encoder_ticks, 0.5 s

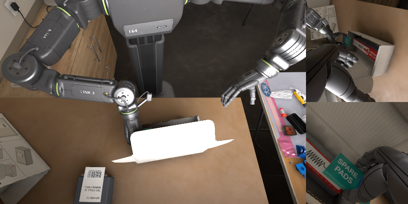R joints 80 42 -100 118 38 -72 85, 496 -105 942, -1 0 -100, 100 5 -1, 45, tips 14 11 105, 18 69 105, 3 69 105, -11 69 102, -23 66 92. L joints 84 77 -82 116 110 -56 -85, 477 249 1065, 54 -3 -84, 26 96 14, 75, tips 12 4 104, 18 -83 106, 3 -83 106, -11 -83 103, -23 -83 88. Torso joints 771. Base. Camera 676 -62 1560, -45 5 -89, 17 98 -3
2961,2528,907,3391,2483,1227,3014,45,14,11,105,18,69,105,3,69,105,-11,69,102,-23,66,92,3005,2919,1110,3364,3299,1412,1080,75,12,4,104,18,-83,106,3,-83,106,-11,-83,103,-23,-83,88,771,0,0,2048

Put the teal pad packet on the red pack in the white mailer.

3053,2247,757,3221,2538,1244,3216,31,14,22,104,18,65,105,3,65,105,-10,68,102,-24,66,92,3006,2919,1110,3365,3299,1412,1081,75,12,4,104,18,-83,106,3,-83,106,-11,-83,103,-23,-83,89,770,0,0,2048
